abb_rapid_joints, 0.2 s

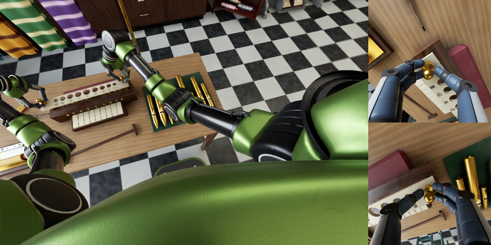R joints -30 46 65 26 -82 140, 646 163 148, -1 -1 -100, -28 -96 1, 16, tips 0 -19 144, 12 13 146, -12 15 146. L joints 38 43 72 38 -100 117, 619 559 146, -1 1 -100, 80 -59 -1, 15, tips 0 16 144, 12 -18 146, -12 -14 146. Torso joints 551. Base. Head -16 68. Camera 89 -13 751, 35 -10 -93, -28 -96 0
T_ROB_R: MoveAbsJ [-30.1,46.4,65.5,26.2,-82.0,139.9], vmax, fine, tool0;
T_ROB_R: g_MoveTo 15.6;
T_ROB_R: Set_thumb [0.0,-18.9,144.5];
T_ROB_R: Set_index [11.5,13.1,145.8];
T_ROB_R: Set_middle [-11.5,14.5,146.3];
T_ROB_L: MoveAbsJ [38.1,43.0,71.6,38.3,-99.6,117.2], vmax, fine, tool0;
T_ROB_L: g_MoveTo 15.2;
T_ROB_L: Set_thumb [0.0,16.2,144.2];
T_ROB_L: Set_index [11.5,-18.1,146.2];
T_ROB_L: Set_middle [-11.5,-14.2,145.8];
Set_torso [550.9];
Set_base [0.0,0.0,0.0];
Set_head [-16.0,68.2];

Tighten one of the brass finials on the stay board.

T_ROB_R: MoveAbsJ [-31.5,43.9,70.1,16.6,-76.9,156.1], vmax, fine, tool0;
T_ROB_R: g_MoveTo 2.1;
T_ROB_R: Set_thumb [0.0,-17.9,144.0];
T_ROB_R: Set_index [11.5,12.6,145.3];
T_ROB_R: Set_middle [-11.5,14.0,145.7];
T_ROB_L: MoveAbsJ [38.4,47.0,64.3,42.3,-107.5,102.7], vmax, fine, tool0;
T_ROB_L: g_MoveTo 1.5;
T_ROB_L: Set_thumb [0.0,15.2,143.7];
T_ROB_L: Set_index [11.5,-17.1,145.8];
T_ROB_L: Set_middle [-11.5,-13.8,145.4];
Set_base [-0.1,-0.1,0.0];
